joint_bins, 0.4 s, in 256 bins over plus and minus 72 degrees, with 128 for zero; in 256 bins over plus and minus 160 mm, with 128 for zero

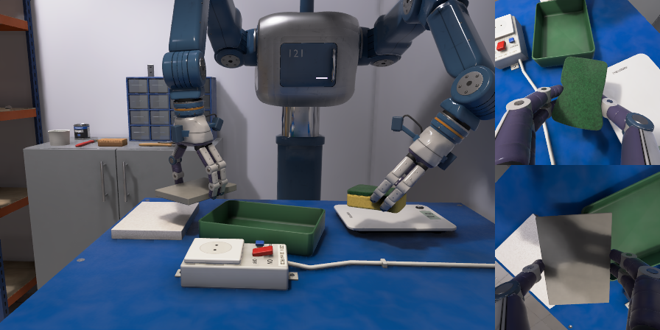R joints 126 7 91 -2 -40 -58, 551 -253 93, -10 6 -99, 59 81 -1, 93, tips 0 -57 146, 12 53 146, -12 54 147. L joints 108 2 60 38 -65 -50, 625 111 94, -16 -57 -81, -91 40 -10, 44, tips 0 33 146, 12 -28 147, -12 -28 147. Torso joints 711. Camera 1373 -98 293, -98 -6 -19, -6 100 0

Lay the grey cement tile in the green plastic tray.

126 114 125 148 130 165 158 128 128 128 128 128 128 128 128 128 128 128 128 128 128 128 58 128 128 128 128 128 128 128 128 128 128
